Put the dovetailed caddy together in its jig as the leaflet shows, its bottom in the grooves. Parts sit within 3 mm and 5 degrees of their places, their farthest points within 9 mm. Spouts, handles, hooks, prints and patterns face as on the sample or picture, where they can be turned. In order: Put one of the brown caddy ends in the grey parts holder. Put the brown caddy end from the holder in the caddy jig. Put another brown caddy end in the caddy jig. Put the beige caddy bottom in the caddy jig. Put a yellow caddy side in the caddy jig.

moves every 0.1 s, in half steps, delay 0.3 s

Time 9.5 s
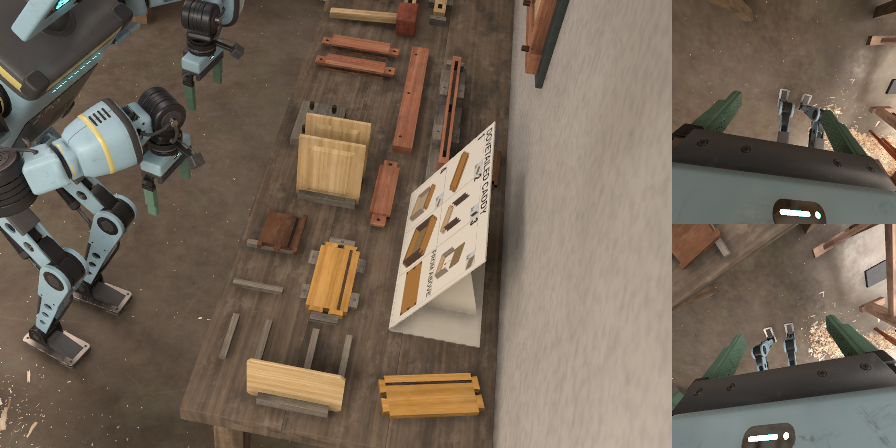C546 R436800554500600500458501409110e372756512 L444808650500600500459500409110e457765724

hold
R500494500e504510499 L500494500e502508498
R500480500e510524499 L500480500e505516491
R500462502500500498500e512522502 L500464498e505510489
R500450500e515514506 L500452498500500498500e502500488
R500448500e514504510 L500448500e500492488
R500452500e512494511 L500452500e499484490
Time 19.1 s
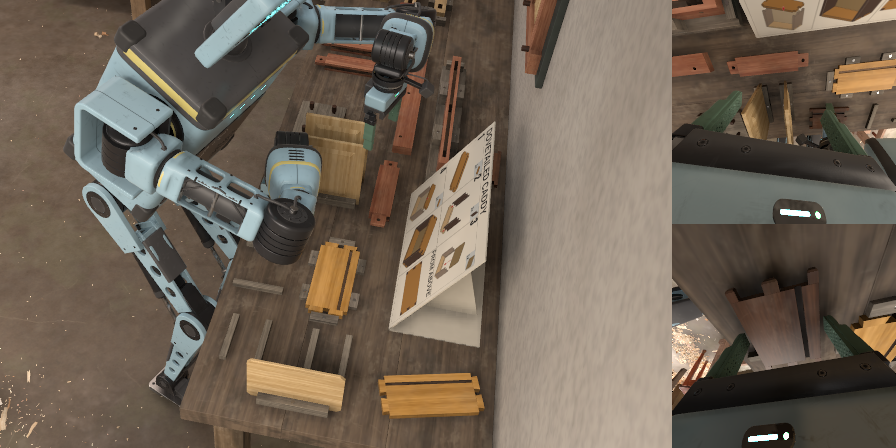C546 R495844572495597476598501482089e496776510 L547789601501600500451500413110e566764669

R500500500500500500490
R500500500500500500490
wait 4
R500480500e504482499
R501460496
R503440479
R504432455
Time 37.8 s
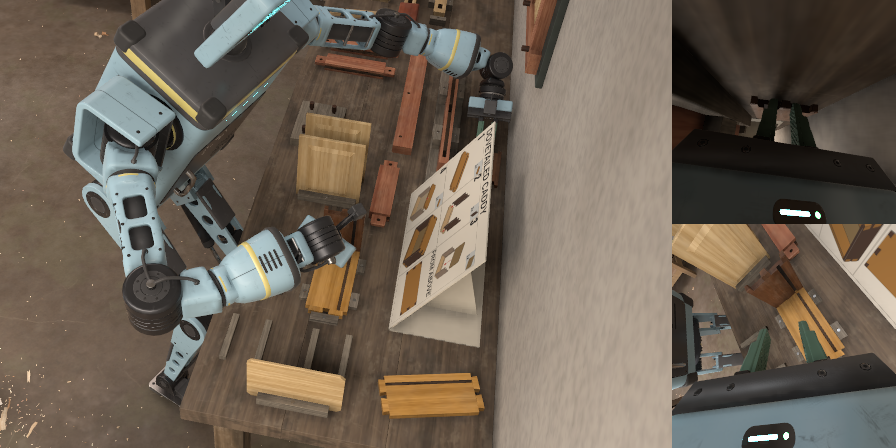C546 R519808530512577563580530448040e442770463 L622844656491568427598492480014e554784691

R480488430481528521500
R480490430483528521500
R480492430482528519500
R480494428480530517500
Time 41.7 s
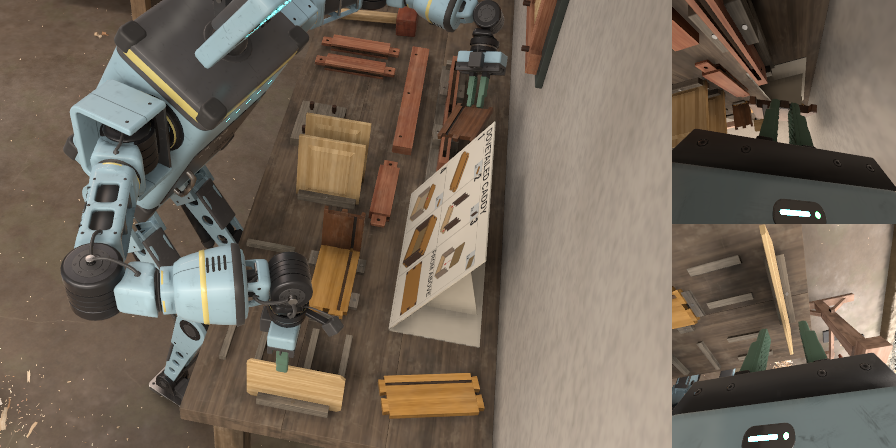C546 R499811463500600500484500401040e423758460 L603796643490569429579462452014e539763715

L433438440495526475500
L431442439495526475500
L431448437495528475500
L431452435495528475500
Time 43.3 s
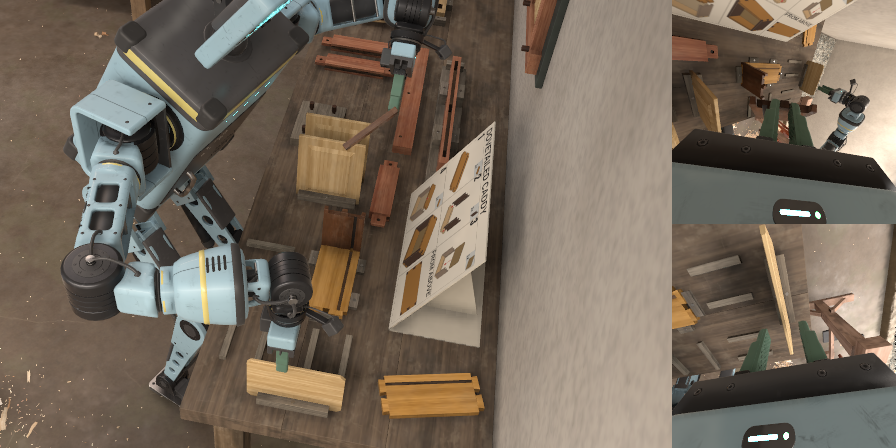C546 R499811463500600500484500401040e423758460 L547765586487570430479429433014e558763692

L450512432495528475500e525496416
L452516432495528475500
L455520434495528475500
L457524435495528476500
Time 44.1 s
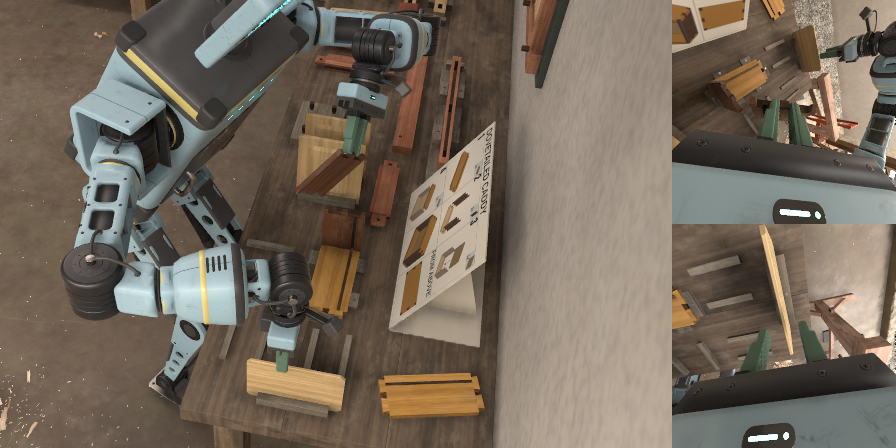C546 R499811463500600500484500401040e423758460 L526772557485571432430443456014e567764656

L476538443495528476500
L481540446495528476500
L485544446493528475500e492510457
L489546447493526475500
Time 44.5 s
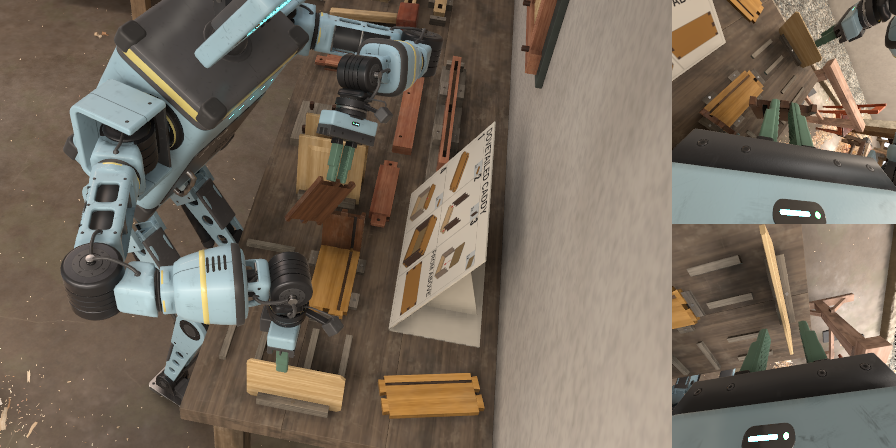C546 R499811463500600500484500401040e423758460 L520779543484572432414457474014e567766642

L493548450495526476500
L498550454495528476500
L502554457495528475500
L505554459495528475500
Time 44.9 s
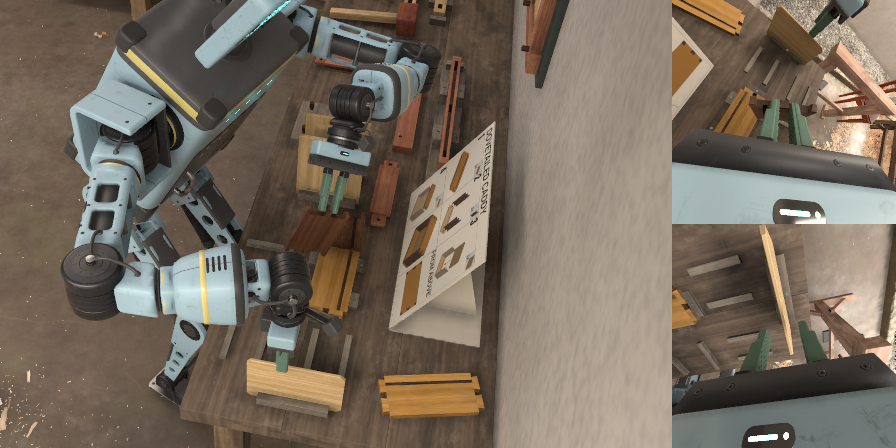C546 R499811463500600500484500401040e423758460 L518791531483572433403475497014e565769633

L509554460493526477500
L509550464493524479500
L508538473496518484500
L506524483499510490500
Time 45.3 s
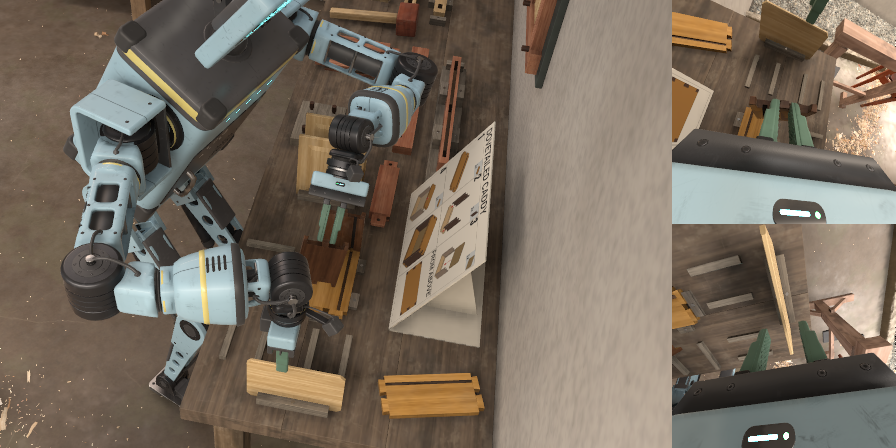C546 R499811463500600500484500401040e423758460 L519801523483572433402491515014e562773627

L503512494499506494500
L500504500500502498500
hold
hold
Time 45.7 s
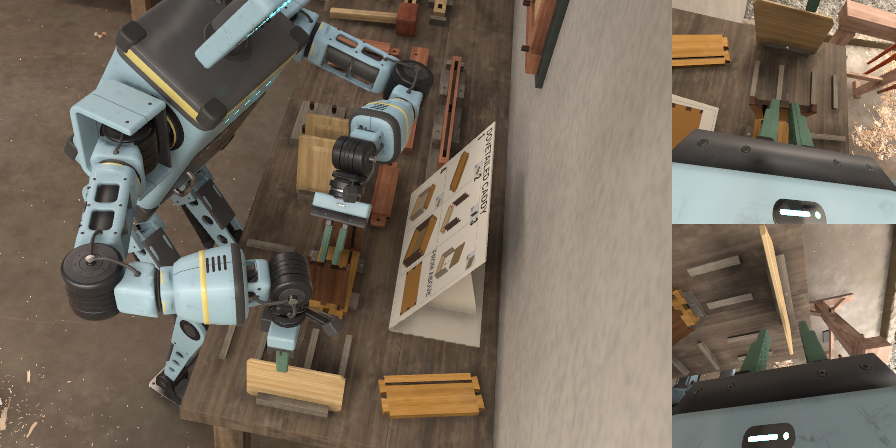C546 R500811463500600500484500401040e423758460 L520807518483573434403500525014e561775625

L502506498
L504514497500498500500
L504518499
L504514499500498498500
L504508499
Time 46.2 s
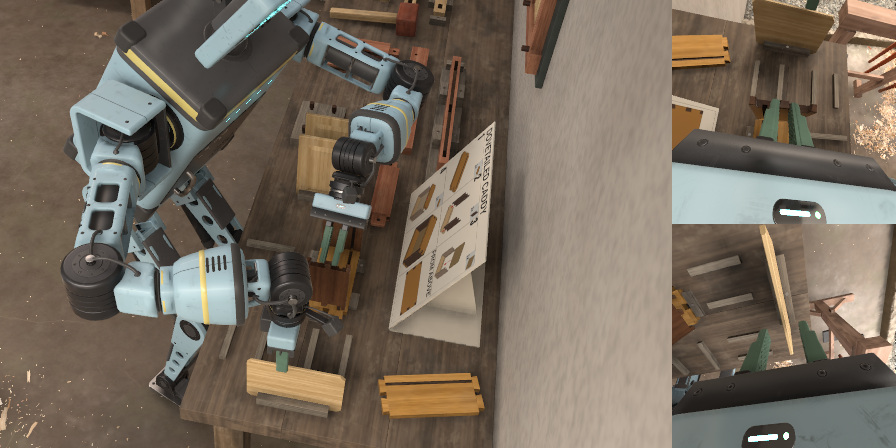C546 R499811463500600500484500401040e423758460 L520808518483573434403500525014e561776625

hold
L500500500
hold
hold
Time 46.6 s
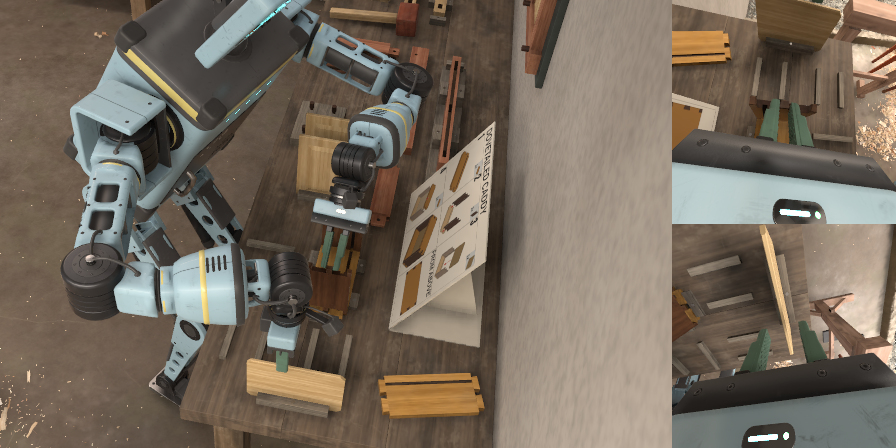C546 R499811463500600500484500401040e423758460 L521811518484573433403501524014e561777625

L500504500
L500510500
L500516500e500504502
L500518500e500504502
L500526502e498510502
L500534502e496516503
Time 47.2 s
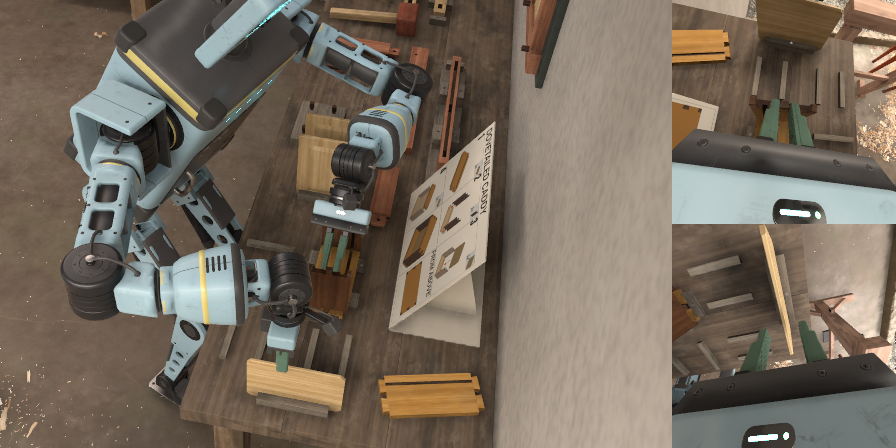C546 R499811464500600500484500401040e423758460 L521812518484573433403501524014e560778625

L500538502e496516501
L500542502
L500540502
hold
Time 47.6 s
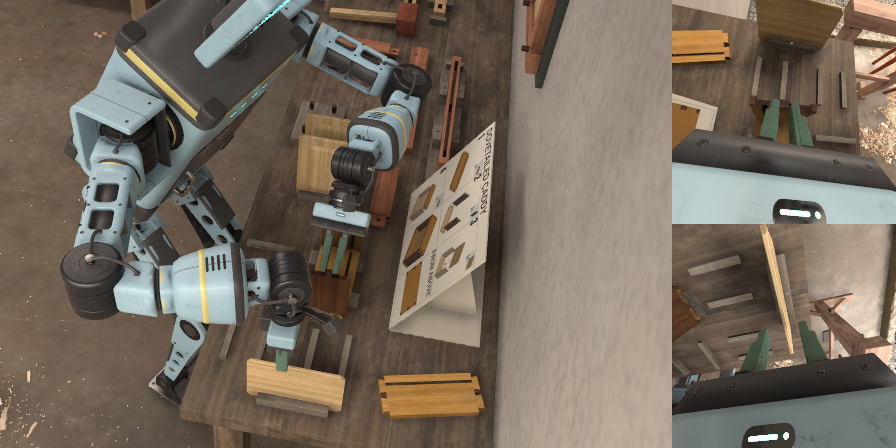C546 R499811464500600500484500401040e423758460 L521813518484571431403502524014e560779626

hold
L499524504502500502500
L499516508496498503500
L499508510494498503500
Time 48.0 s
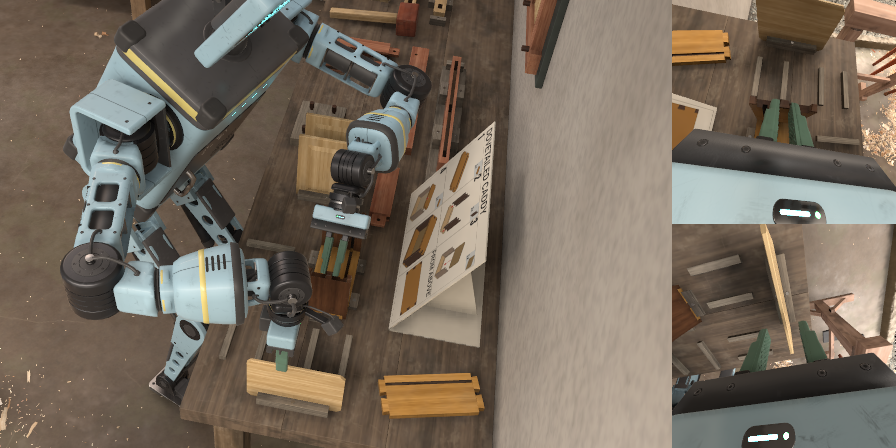C546 R499811464500600500484500401040e423758460 L521815518485570431403502524014e560780626

L499502510494500503500
L499500506496500501500
L499500504498500500512
L498498502
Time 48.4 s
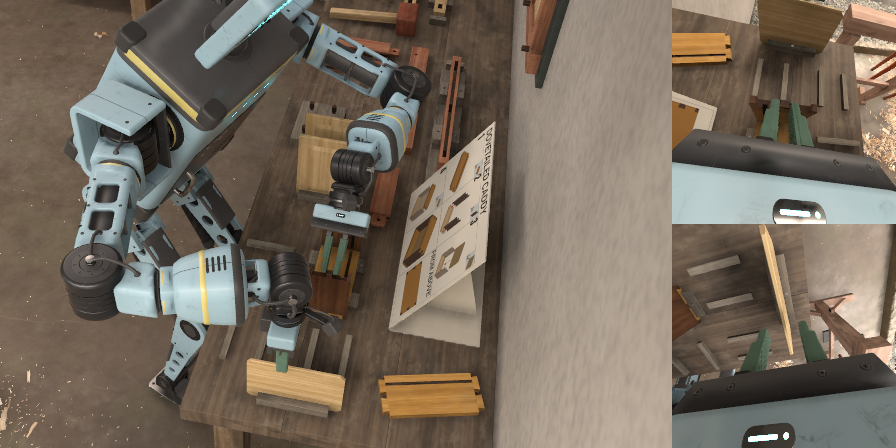C546 R499811463500600500484500401040e423758460 L521815519485567427403502522014e561783630

L500496500
L500488500
L500482500
L500480500
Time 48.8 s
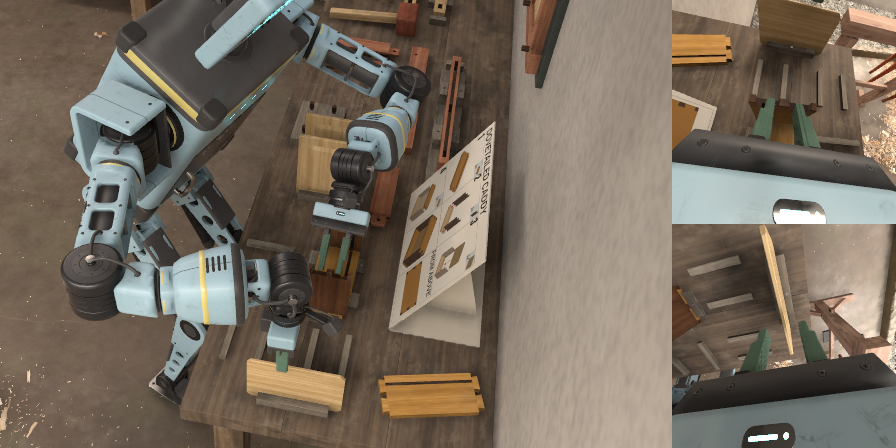C546 R499811464500600500484500401040e423758460 L521814520485566426403502522026e561783630

L500482500
L500488500
hold
hold
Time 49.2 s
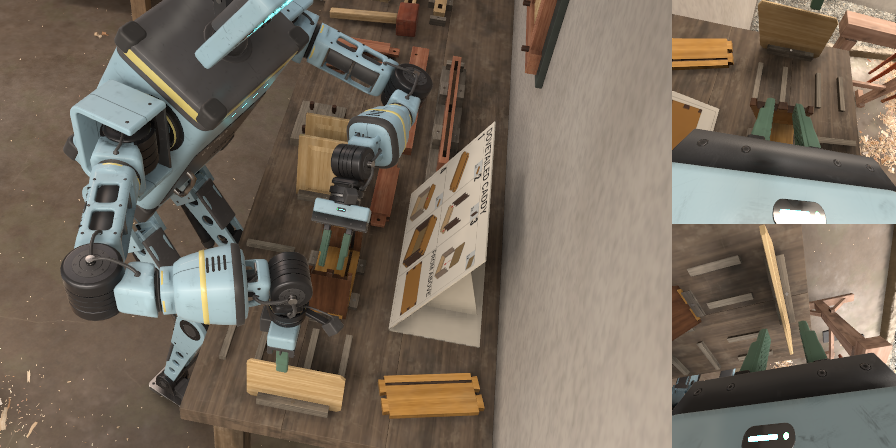C546 R499811463500600500484500401040e423758460 L521811520485566426403502522026e561781630

hold
R498514500500502498500 L498484502
R498528500 L495468509
R496538501 L476472534e508482515
R498540500502502498500 L458488562
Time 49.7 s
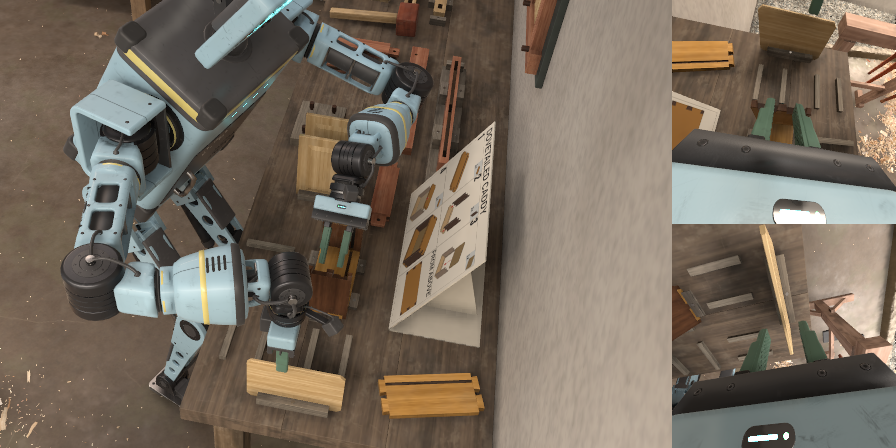C546 R500811463500600500484500401040e423758460 L521810520485566426403502522026e562780630

R498538500 L444496580
R498534500 L439500585
R498530500 L442502581502500502500
R500526498 L449502574
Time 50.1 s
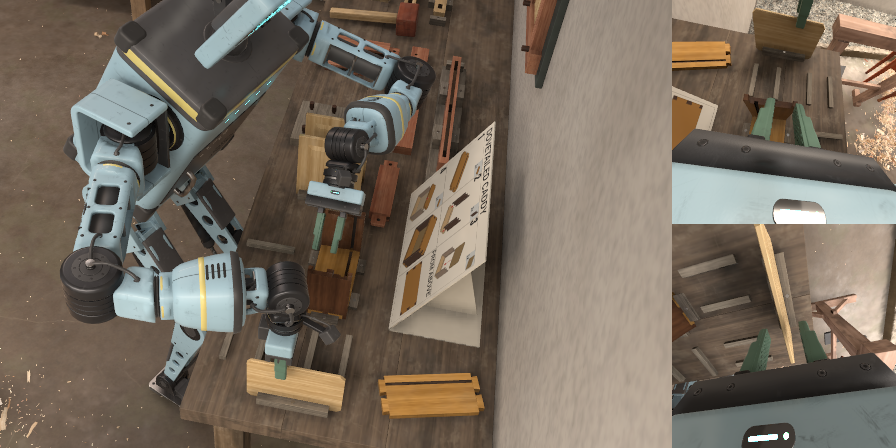C546 R499820464501600500482501402040e422761460 L513805531485566426403503522026e563779636

R500516500 L461500558e501506520
L473500538500502500500e502500512
L486500518
hold
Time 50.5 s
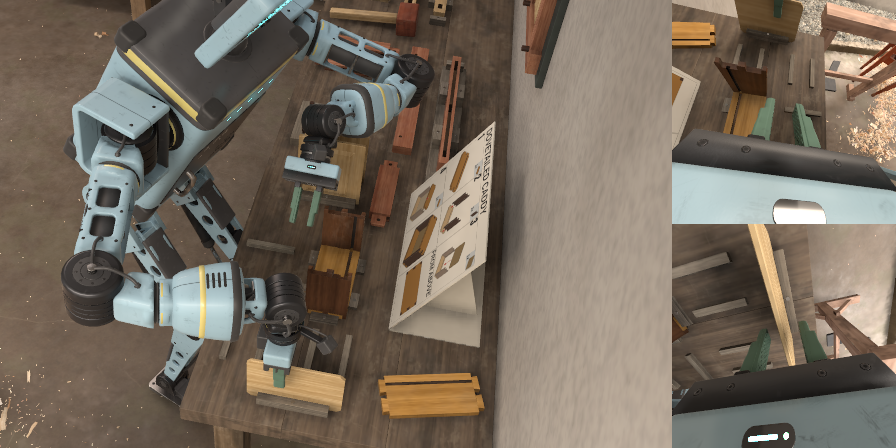C546 R499825464501600500482501402040e422763460 L503805547485566426402502522026e563783642

L500500500
R500500500500500500460
hold
hold
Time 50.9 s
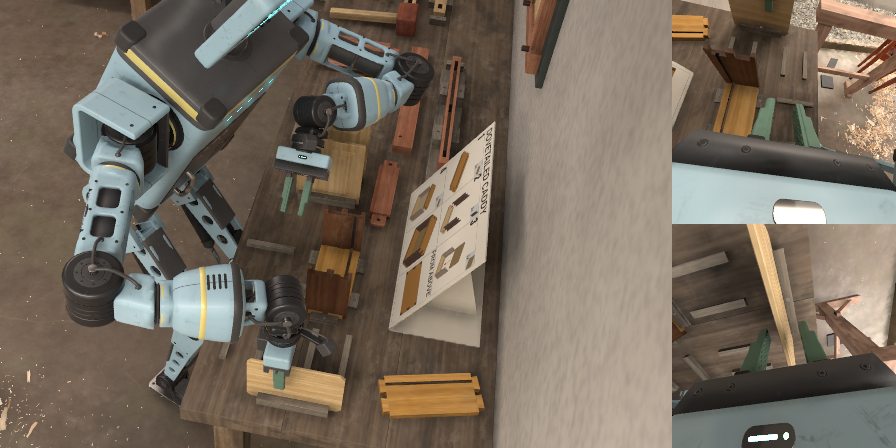C546 R499825464501600500482501402040e422763460 L501805549484566426403502523026e563783642

hold
hold
hold
hold
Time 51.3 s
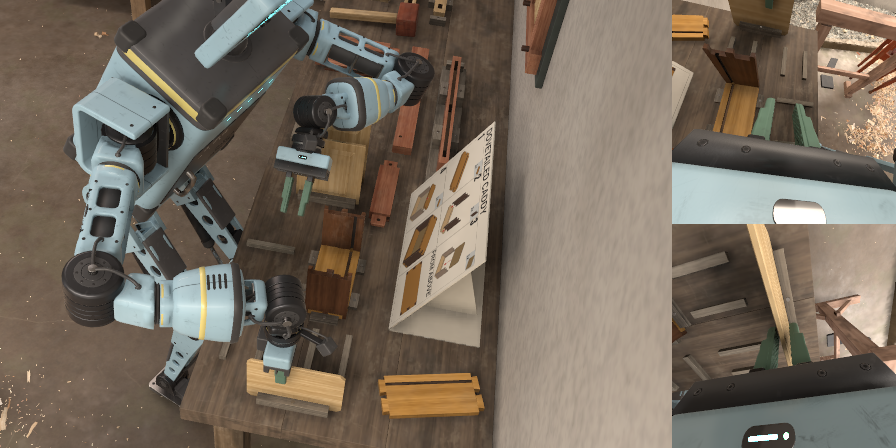C546 R499825464501600500482501402006e422763460 L501805549484566426403502523026e563783642

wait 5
R500480500
R502458502500498500500
R508432513500492500500
R512416529500482500500e516470500
R520410542500472500500e526468500
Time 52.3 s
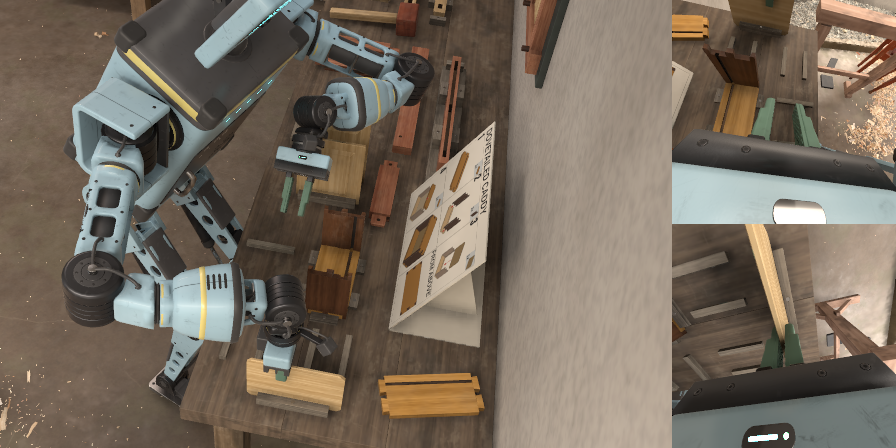C546 R499821464501600500483500402005e422761460 L501805549484566426403502523026e563783642

R525416553500464500500e534470501
R526424559500462502500e545470504
R526426561500462500500
R528432561500462500500
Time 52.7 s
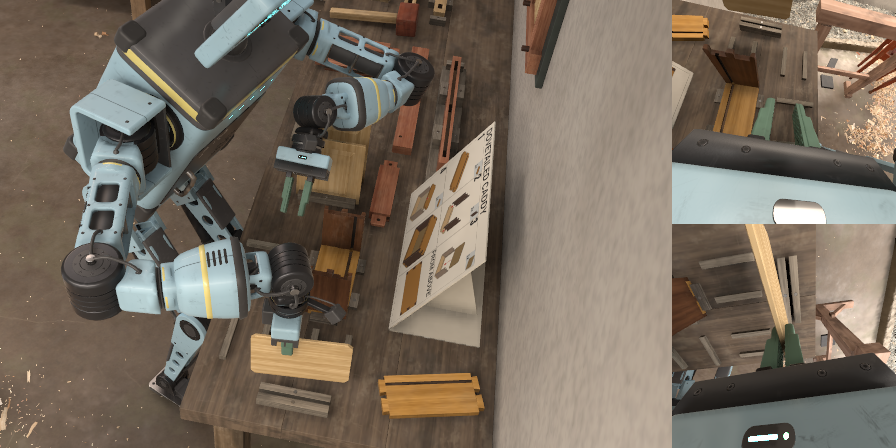C546 R502805470501600500498500400005e426755460 L501805549484566426403502523026e563783642

R526442561500460500500
R526450559500460500500
R526458559500462500500
R528464561500462500500
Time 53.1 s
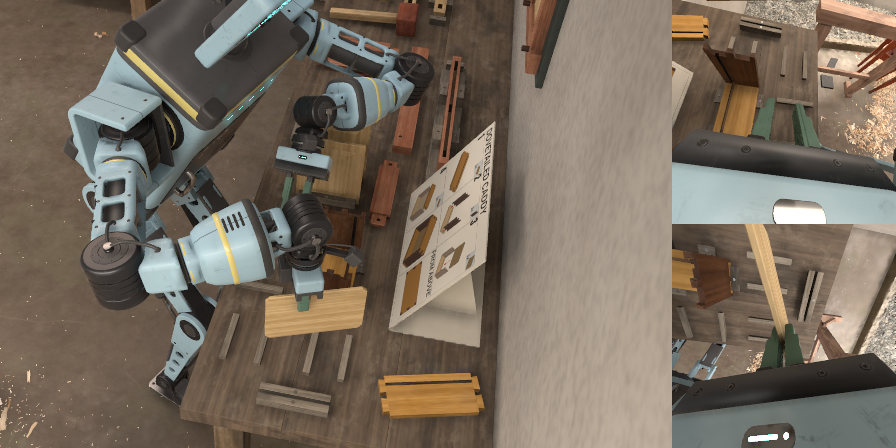C546 R508790483501600500527500404005e437750461 L501805549484566426403502523026e563783642

R528472561500462500500e549478518
R526480559500462500500
R526486559500460500500
R526494559502460500500
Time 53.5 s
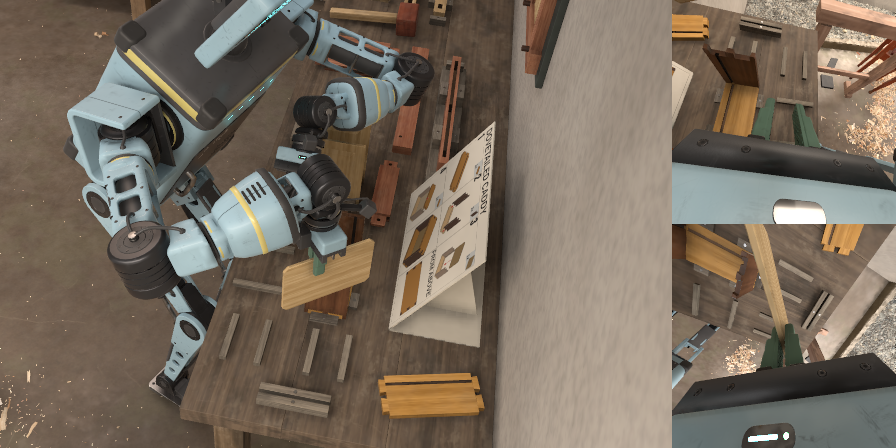C546 R513781496501600500553500415005e447745465 L501805549484566426403502523026e563782642

R526500561502462500500
R526510561500462500500
R526518561500462500500e544502524
R526526561500462500500e546502524
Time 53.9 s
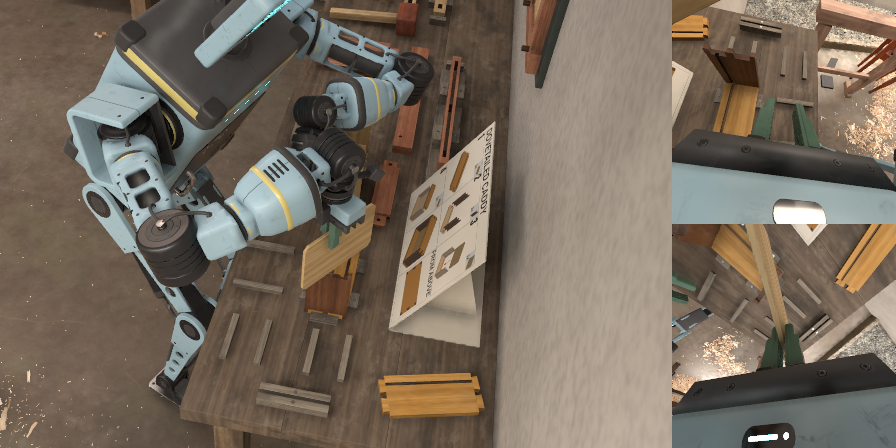C546 R519779509501600501576500435005e458744469 L501805549484566426403502523026e563782642

R526530559500462500500
R526532557500462500500
R523532551502466498500
R518524540502474498500
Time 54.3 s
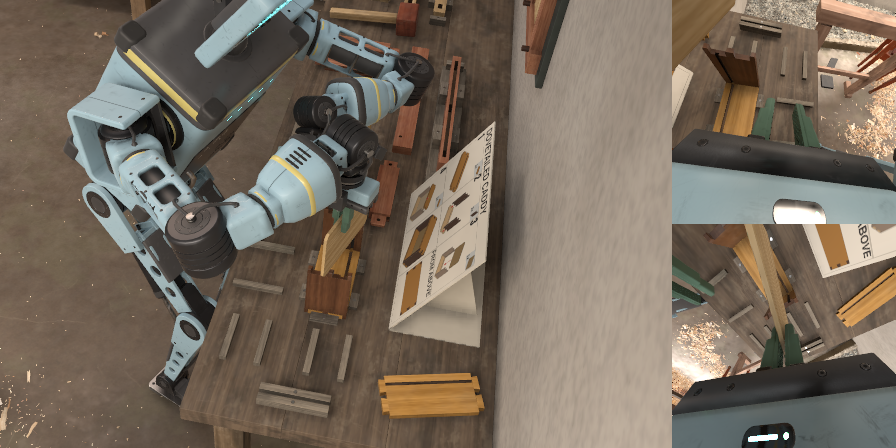C546 R525783522500600501591500459005e468745475 L501805549484566426403502523026e563783642

R512516527500482500500
hold
R501502504500498500500
hold
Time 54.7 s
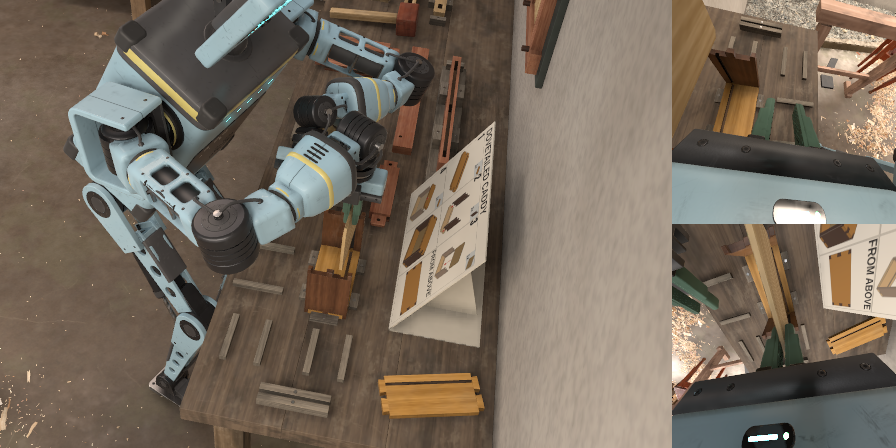C546 R529789533500600501598500482005e475748479 L501805549484566426403502523026e563783642

hold
hold
hold
R500506498
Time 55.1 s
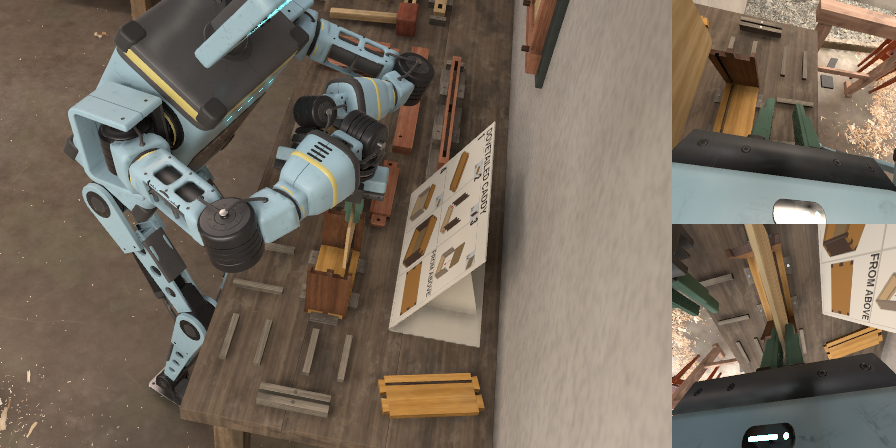C546 R529790533500600501598500483005e475748480 L501805549484566426403502523026e563783642

R500514498
R500518498
R498516498
hold
hold
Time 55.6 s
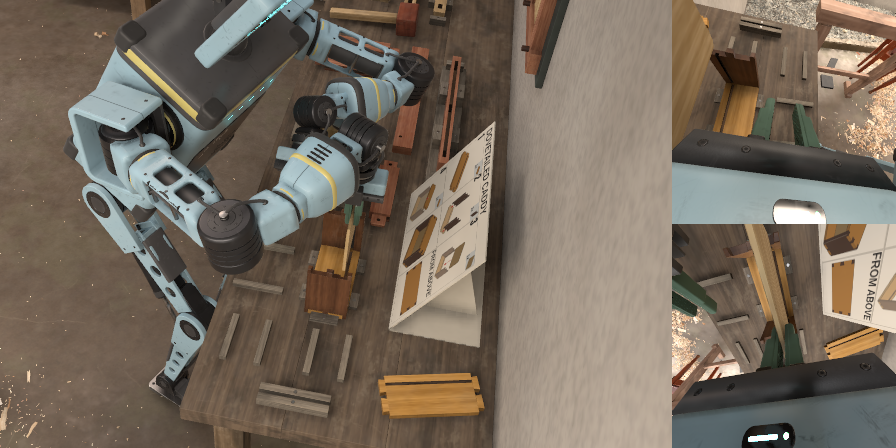C546 R529792533500600501598500482005e475750479 L501805549484566426403502523026e563783642

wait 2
R500506500
R500512500
R500514500
R502512500
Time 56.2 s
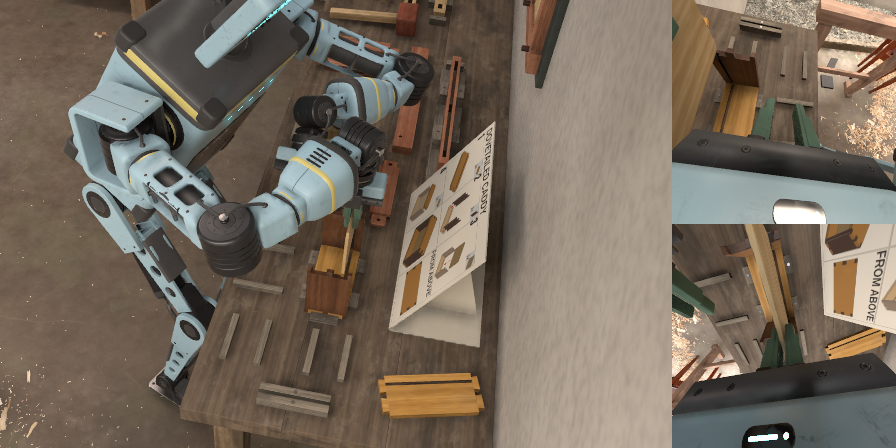C546 R529793533500600501598500482005e475750479 L501805549484566426403502523026e563783642

R500516500
R500520500502500500500
R500524498
R499528496
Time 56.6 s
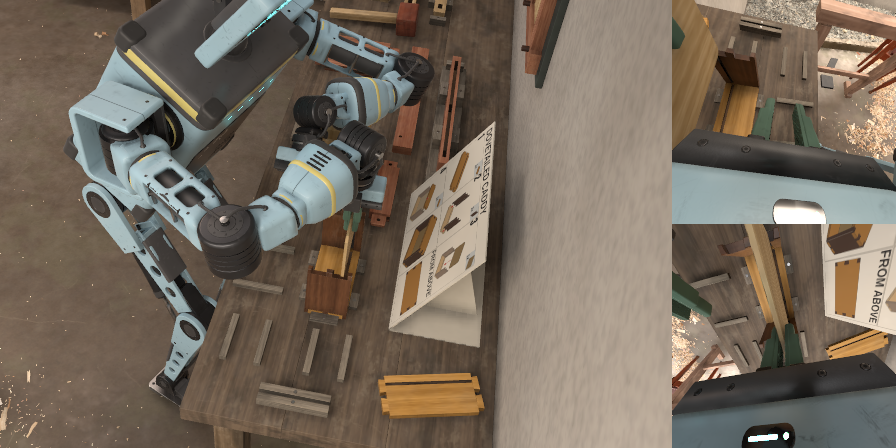C546 R529796533500600501598500482005e475752479 L501805549484566426403502523026e563783642

R499528496
R500532500e500508500
R501534504
R501536506
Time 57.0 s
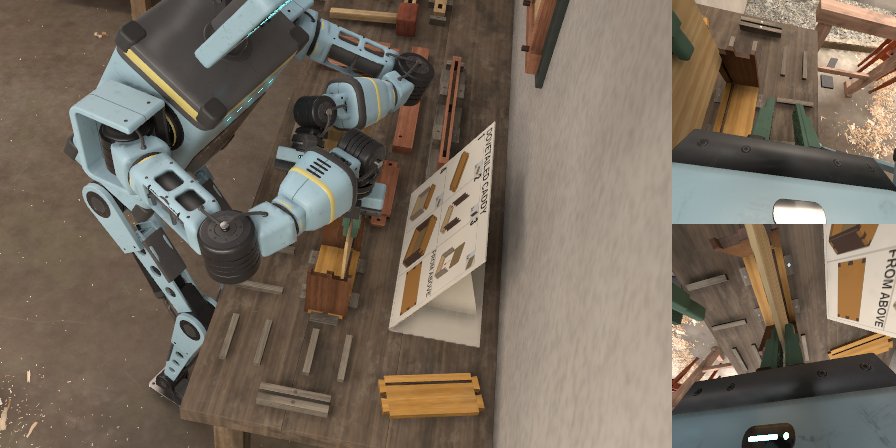C546 R529802532500600502598500482005e474755478 L501805549484566426403502523026e563783642

R501538504
R500540502
R500544500
R498544498
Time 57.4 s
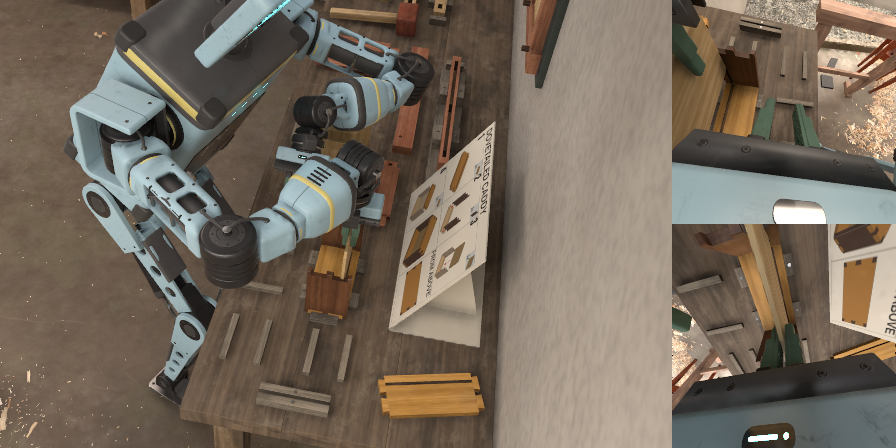C546 R529810533500600502598500482005e475759478 L501805549484566426403502523026e563783642

R500540498
R500534498
R500528500
R500522500
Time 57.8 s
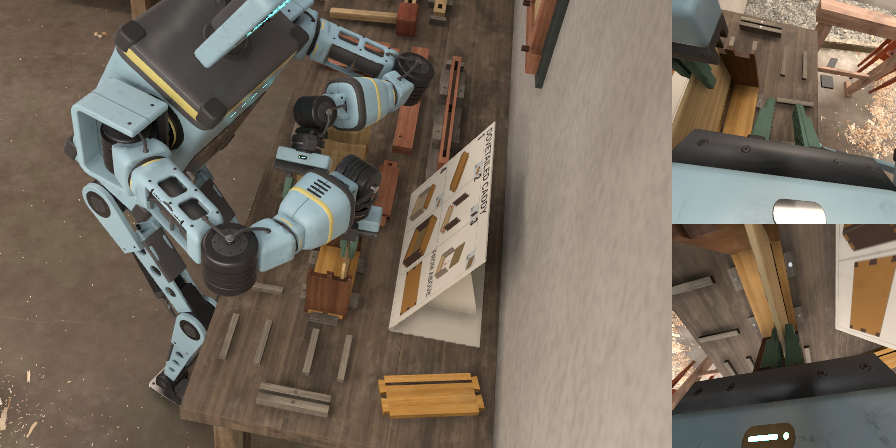C546 R529818533500600502598500482005e474764478 L501805549484566426403502523026e563783642

R500512500
hold
hold
R500502500500500500517
